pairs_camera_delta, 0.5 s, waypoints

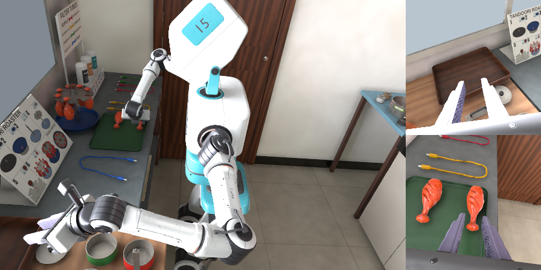R -335 -71 1620, -10 18 98, 99 5 10, 36. L -403 236 754, -82 29 49, 29 -53 80, 35. Base. Camera 1793, 10 -81 -58

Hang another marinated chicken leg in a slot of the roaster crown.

R: position x=-8 y=+31 z=+21 rotation rx=-0.1 ry=-0.1 rz=+0.0 | L: position x=+0 y=+0 z=+0 | base forward=+0 left=+0 turn_left=+0.0
